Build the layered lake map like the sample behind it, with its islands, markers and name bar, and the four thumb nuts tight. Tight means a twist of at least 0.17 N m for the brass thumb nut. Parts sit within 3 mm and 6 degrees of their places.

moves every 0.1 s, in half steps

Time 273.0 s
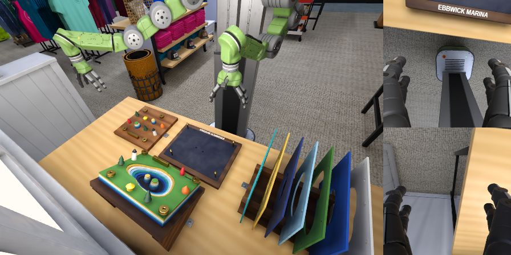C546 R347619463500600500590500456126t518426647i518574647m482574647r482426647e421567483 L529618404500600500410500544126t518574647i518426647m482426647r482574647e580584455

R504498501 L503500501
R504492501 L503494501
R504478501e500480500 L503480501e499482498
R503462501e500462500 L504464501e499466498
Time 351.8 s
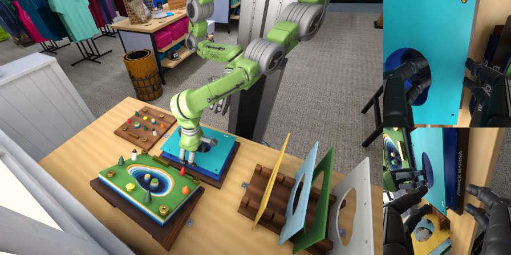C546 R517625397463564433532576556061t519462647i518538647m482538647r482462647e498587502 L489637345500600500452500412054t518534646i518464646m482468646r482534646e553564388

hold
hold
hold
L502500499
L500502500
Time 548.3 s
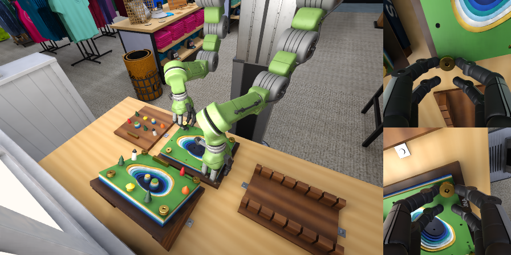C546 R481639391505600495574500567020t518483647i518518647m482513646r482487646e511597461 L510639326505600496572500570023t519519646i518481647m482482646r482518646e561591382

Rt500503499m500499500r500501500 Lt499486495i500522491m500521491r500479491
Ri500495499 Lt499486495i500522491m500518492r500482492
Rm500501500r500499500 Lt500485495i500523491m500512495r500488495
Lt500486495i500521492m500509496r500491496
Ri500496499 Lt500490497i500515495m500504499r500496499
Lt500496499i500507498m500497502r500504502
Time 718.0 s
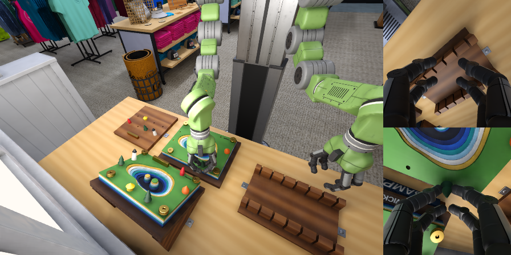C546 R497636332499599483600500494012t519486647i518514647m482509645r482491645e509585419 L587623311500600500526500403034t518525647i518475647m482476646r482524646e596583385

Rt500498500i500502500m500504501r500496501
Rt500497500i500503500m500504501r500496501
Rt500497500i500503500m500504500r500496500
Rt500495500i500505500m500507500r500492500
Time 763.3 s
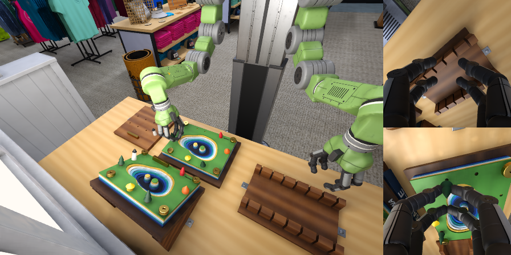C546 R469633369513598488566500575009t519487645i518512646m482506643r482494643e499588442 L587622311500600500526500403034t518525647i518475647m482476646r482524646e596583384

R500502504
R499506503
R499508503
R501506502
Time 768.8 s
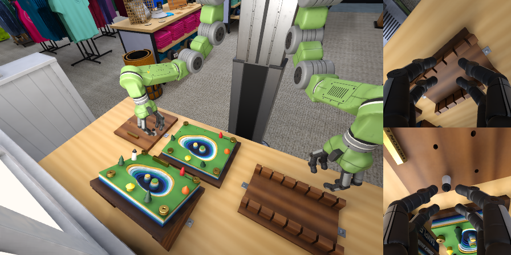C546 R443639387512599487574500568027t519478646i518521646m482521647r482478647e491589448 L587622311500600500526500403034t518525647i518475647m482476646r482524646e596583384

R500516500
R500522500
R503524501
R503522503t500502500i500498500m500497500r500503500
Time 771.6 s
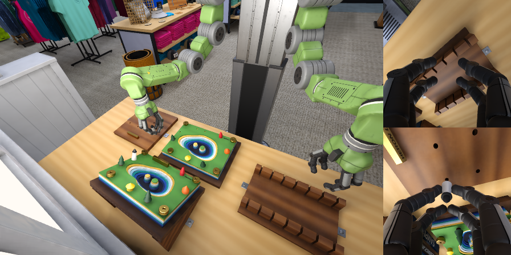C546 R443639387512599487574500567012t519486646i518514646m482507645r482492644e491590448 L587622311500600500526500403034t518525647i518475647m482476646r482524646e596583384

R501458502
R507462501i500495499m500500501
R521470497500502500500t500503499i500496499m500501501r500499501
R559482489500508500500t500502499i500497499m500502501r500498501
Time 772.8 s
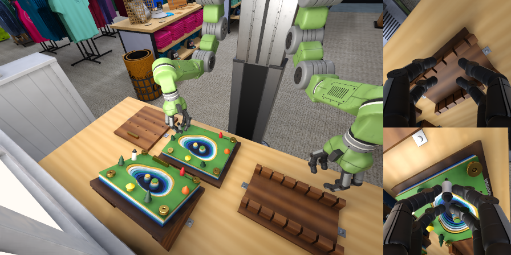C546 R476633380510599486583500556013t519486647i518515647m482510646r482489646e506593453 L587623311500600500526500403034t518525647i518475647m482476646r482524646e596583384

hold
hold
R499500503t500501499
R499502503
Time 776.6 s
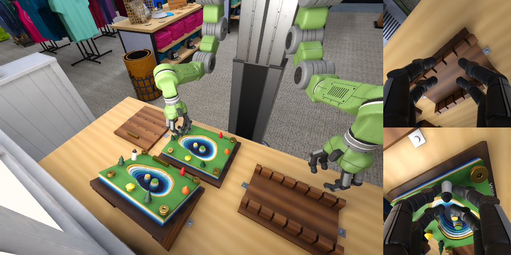C546 R475638380510598485583500556017t519484647i518516647m482512646r482488646e506595454 L587622311500600500526500403034t518525647i518475647m482476646r482524646e596583384

Rt500494500i500506500m500508501r500491501
Rt500496500m500508501
Ri500503500
Rr500497500
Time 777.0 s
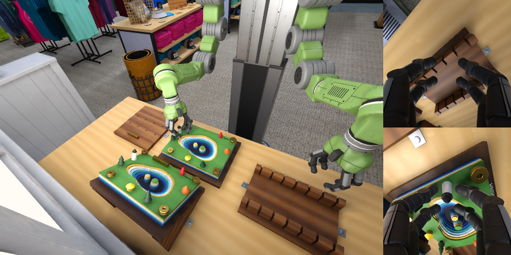C546 R475638380510598485583500556027t519479647i518521647m482520647r482480647e506596454 L587622311500600500526500403034t518525647i518475647m482476646r482524646e596583384

hold
hold
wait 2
R501496502
R501492502
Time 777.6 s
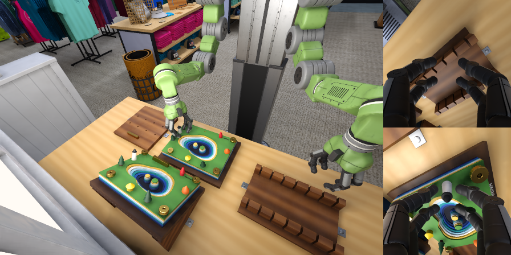C546 R475637380510598485583500556027t519479647i518521647m482521647r482479647e506595454 L587622311500600500526500403034t518525647i518475647m482476646r482524646e596583384

R501480502
R502466504
R487456506501498502500t500502500i500498500m500499500r500502500
R466454507503494501500
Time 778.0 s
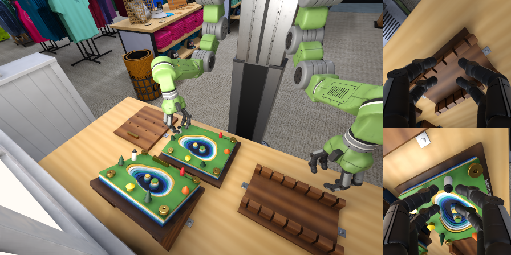C546 R473630380509599486582501557025t519480647i518521647m482521647r482479647e505593453 L587622311500600500526500403034t518525647i518475647m482476646r482524646e596583384

R429464512505486502500
R387482517509478505500m500499500
R359494523510474507500
R345498525509470509500
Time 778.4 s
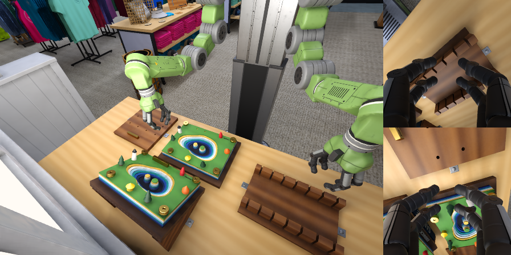C546 R449627384508599493572499569023t519481647i518519647m482520647r482481647e495585446 L587622311500600500526500403034t518525647i518475647m482476646r482524646e596583384

R341500527508470512500
R345504525508470512500
R370516523507474510500
R403534517504480509500
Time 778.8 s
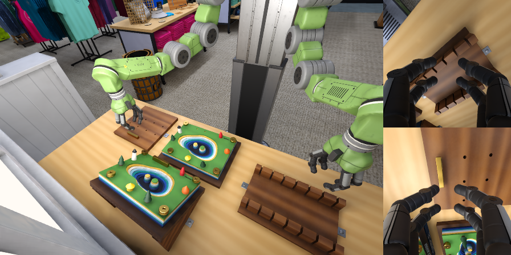C546 R418629389503600500556498583023t519481647i518519647m482519647r482481647e477576439 L587622311500600500526500403034t518525647i518475647m482476646r482524646e596583385

R444548512501488508500
R476554506
R496544502
R503526501
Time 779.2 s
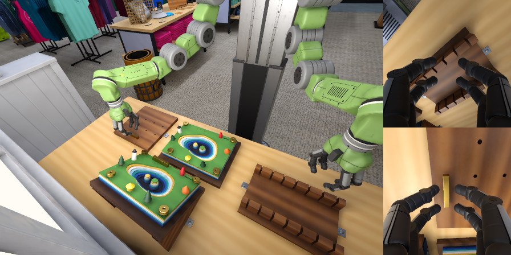C546 R413639390501600500553499585023t519481647i518519647m482519647r482481647e473578438 L587622311500600500526500403034t518525647i518475647m482476646r482524646e596583385

R502510499
hold
hold
hold
R503502501
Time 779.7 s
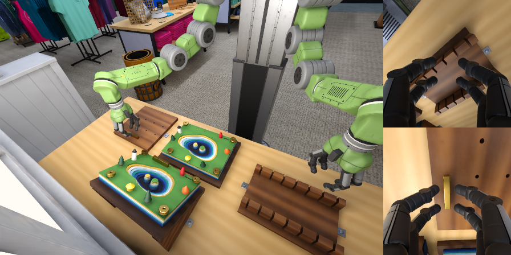C546 R413640389500600500554500584023t519481647i518519647m482519647r482481647e473579438 L587622311500600500526500403034t518525647i518475647m482476646r482524646e596583385

R503508503
R503516503
R501522502
R500524500
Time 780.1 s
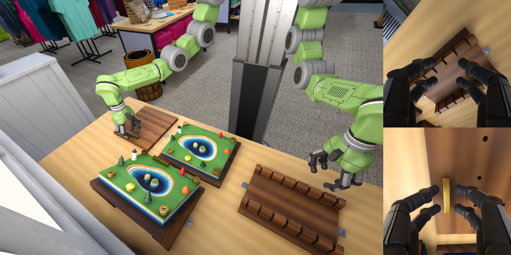C546 R413643389500600500554500584023t519481647i518519647m482519647r482481647e473580438 L587622311500600500526500403034t518525647i518475647m482476646r482524646e596583385

R501522502t500504500i500497500m500497500r500503500
R503514501500502500500t500506500i500494500m500495500r500505500
R503506501t500506500m500495500r500505500
R501500502t500505500i500494500m500495500r500505500
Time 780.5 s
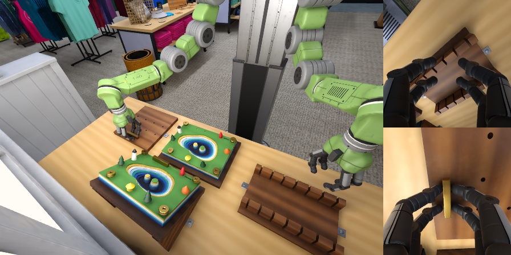C546 R413647389500600500554500584012t519486647i518514647m482515647r482485647e473581438 L587622311500600500526500403034t518525647i518475647m482476646r482524646e596583385

Rt500502500i500498500m500498500r500502500
Rt500510496i500487495m500488495r500512495
Rt500518491i500475487m500476488r500524488e502488499
Rt500521488i500471483m500472484r500528484
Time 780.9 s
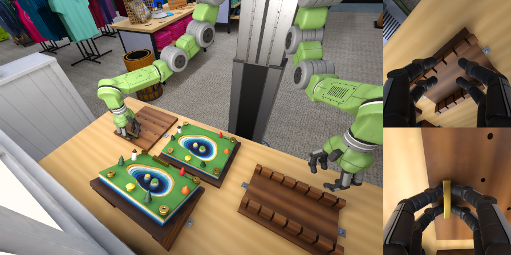C546 R413647389500600500554500584006t519489646i518512646m482511646r482489645e473580438 L587622311500600500526500403034t518525647i518475647m482476646r482524646e596583385

Rt500519490i500474485m500475487r500524487
Rt500518491i500475486r500523488
Rt500519490i500472485m500474486r500525487
R503494501i500472484r500525486
R503490501
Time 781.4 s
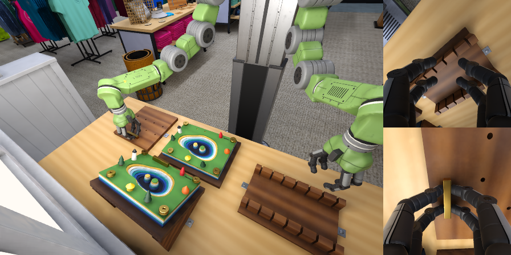C546 R413647389500600500554500584006t519490646i518511646m482511645r482489645e473580438 L587622311500600500526500403034t518525647i518475647m482476646r482524646e596583385

R501490502
R501490502
hold
hold
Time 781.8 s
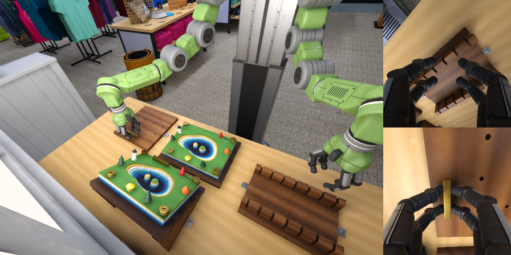C546 R413646389500600500554500584006t519490646i518511646m482511645r482489645e473580438 L587622311500600500526500403034t518525647i518475647m482476646r482524646e596583385

hold
R501492502
R501486502
R501478502
R502468504
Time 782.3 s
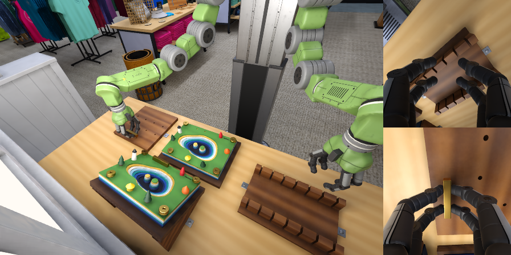C546 R413643389500600500554500584006t519490646i518511646m482511645r482489645e473579438 L587622311500600500526500403034t518525647i518475647m482476646r482524646e596583385

R503450501
R505438502
R521432502
R545436502
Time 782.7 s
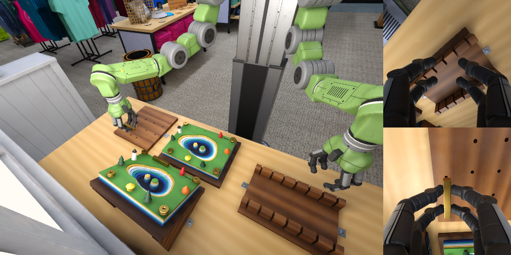C546 R415632389500600500554500584006t519490646i518511646m482511645r482489645e474576439 L587622311500600500526500403034t518525647i518475647m482476646r482524646e596583385

R587450499500498500500
R625470497
R652486498502498499500
R662494500
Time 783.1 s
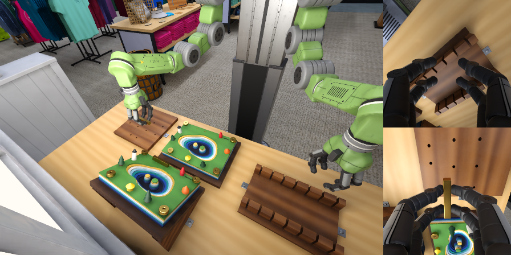C546 R438624389499600500553501585006t519490646i518511646m482511645r482489645e490579444 L587622311500600500526500403034t518525647i518475647m482476646r482524646e596583385

R666500499501498497500
R665502497501496497500
R665502497
R661504498501498497500
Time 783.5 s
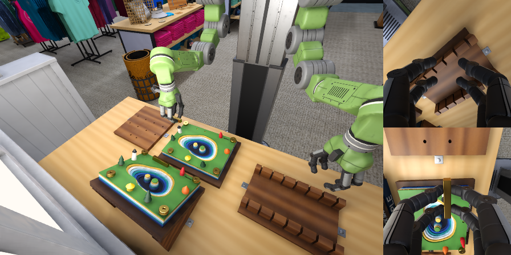C546 R473624388498600500552501586006t519490646i518511646m482511645r482489645e507584454 L587622311500600500526500403034t518525647i518475647m482476646r482524646e596583384

R642510500
R615518502
R572530501
R536542502
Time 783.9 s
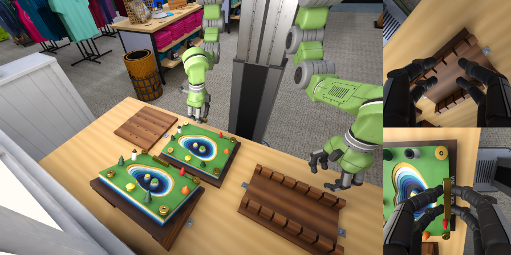C546 R497628387499600500551501586006t519490646i518511646m482511645r482489645e514588459 L587622311500600500526500403034t518525647i518475647m482476646r482524646e596583384

R512538501
R502528504499498498500
R500514504
hold
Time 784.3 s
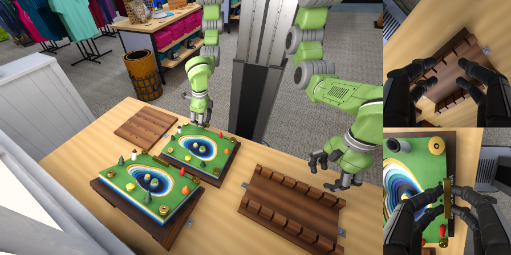C546 R499634387500600500551500586006t519490646i518511646m482511645r482489645e514592460 L587623311500600500526500403034t518525647i518475647m482476646r482524646e596583384

hold
R501498502
Ri500471484r500525487
R497500499
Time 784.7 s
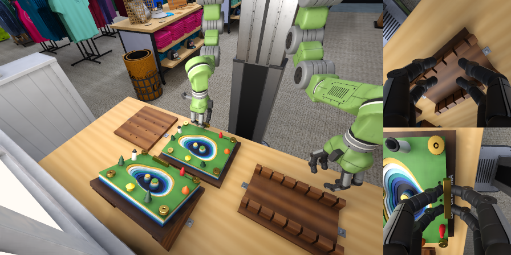C546 R499634387500600500551500586006t519490646i518511646m482511645r482489645e514592460 L587622311500600500526500403034t518525647i518475647m482476646r482524646e596583384

R496502495
R494506492502500499500
R493506490
R494506492
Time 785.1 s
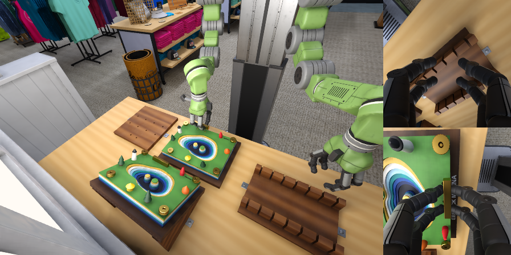C546 R498635385500600501551499586006t519490646i518511646m482511645r482489645e514592458 L587622311500600500526500403034t518525647i518475647m482476646r482524646e596583384

R495502494
Re499486494
hold
R499498503500500500500
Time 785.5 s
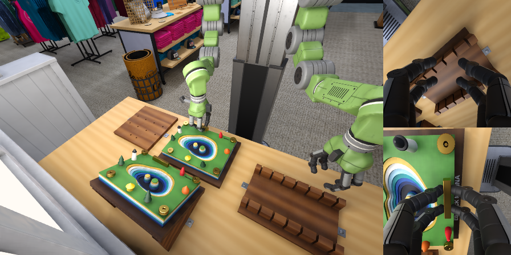C546 R497636384500600501551499586006t519490646i518511646m482511645r482489645e514591457 L587623311500600500526500403034t518525647i518475647m482476646r482524646e596583384

hold
hold
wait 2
R502498504
R502500504
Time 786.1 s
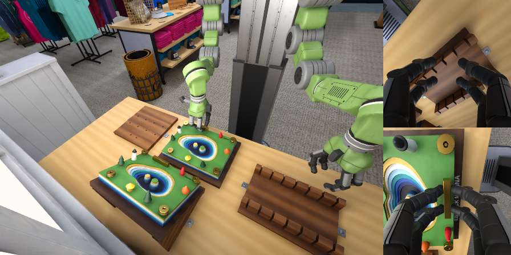C546 R497636384500600501551499586006t519490646i518511646m482511645r482489645e514591457 L587622311500600500526500403034t518525647i518475647m482476646r482524646e596583384

R502504504500502500500
R499506503
R499506503
R499504503i500474485m500476488r500523489
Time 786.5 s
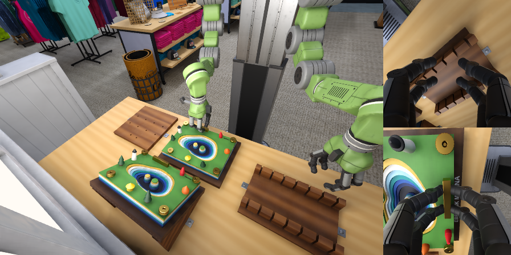C546 R497638384500600502551499586004t519490646i518510645m482510645r482490645e514592457 L587623311500600500526500403034t518525647i518475647m482476646r482524646e596583384

R501502502
Rt500518491m500477488r500522488
Rt500517491i500475486m500477488r500522488
hold
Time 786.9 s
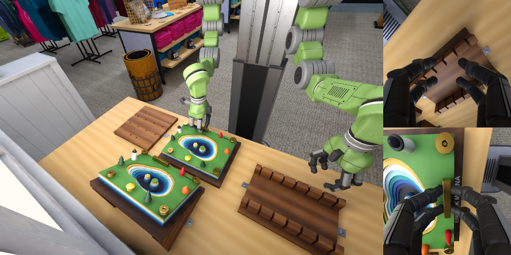C546 R497638384500600501551499586006t519489646i518511646m482511646r482489646e514592457 L587622311500600500526500403034t518525647i518475647m482476646r482524646e596583384

Rt500517492i500475487m500478489r500522489
hold
Rt500518491i500474486m500477488r500523488
R499500503
R499502503
R501504502i500475487m500478489r500522489
R502506504
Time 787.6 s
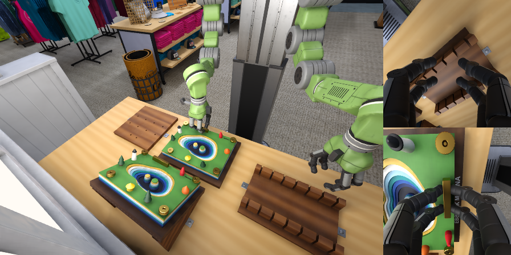C546 R497639384500600502551499586006t519489646i518511646m482511646r482489646e514592457 L587622311500600500526500403034t518525647i518475647m482476646r482524646e596583384

Rt500517492i500476487
R499502503500500500500
hold
Rr500521489
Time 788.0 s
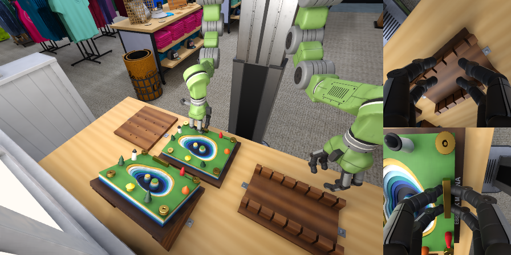C546 R497639384500600501551499586006t519489646i518511646m482511646r482489646e514593457 L587622311500600500526500403034t518525647i518475647m482476646r482524646e596583384

hold
hold
Rt500509496i500487494m500489495r500511495
R502500504t500499500i500499500m500499500r500500501
Ri500501500m500501500r500499500
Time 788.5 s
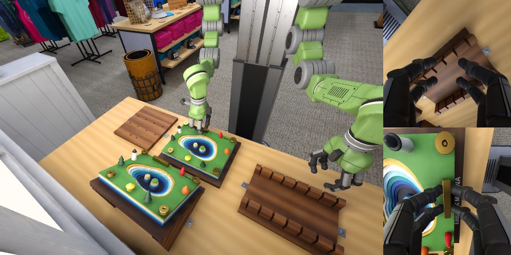C546 R497639385500600501551499586009t519487647i518512646m482512646r482487646e514593457 L587622311500600500526500403034t518525647i518475647m482476646r482524646e596583384

Rt500499500i500501500m500501500r500499500
Rt500499500i500502500m500502500r500499500
Rt500498500i500503500m500503500r500498500
Rt500492500i500508500m500508500r500493500
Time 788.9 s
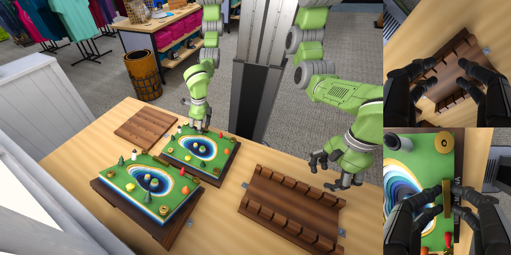C546 R497639385500600502551499586013t519485647i518515646m482515646r482486646e514593457 L587622311500600500526500403034t518525647i518475647m482476646r482524646e596583384

Rr500493500
hold
hold
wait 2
R498498501i500501500
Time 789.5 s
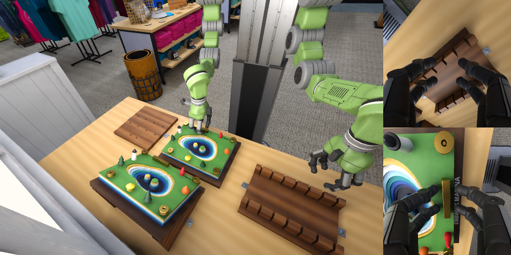C546 R497639385500600502551499586026t519479647i518521646m482521646r482480646e514593457 L587622311500600500526500403034t518525647i518475647m482476646r482524646e596583384

hold
R499486503
R502464504r500499500
R499446503
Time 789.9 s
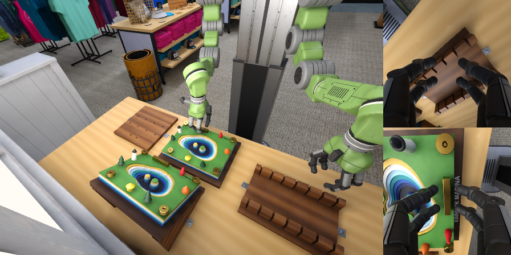C546 R497636384500600501551499586027t519479647i518522646m482521646r482479646e514591457 L587622311500600500526500403034t518525647i518475647m482476646r482524646e596583384

R494432505
R470424516500506500500
R436426533500512500500
R400438551500518500500
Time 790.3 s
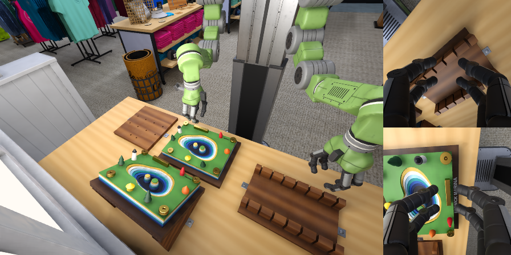C546 R490621388500600501555499584027t519479647i518522646m482521646r482479646e512582457 L587623311500600500526500403034t518525647i518475647m482476646r482524646e596583384

R373458563500524500500
R358478570500526500500
R354492571501526502500
R365498566501526502500
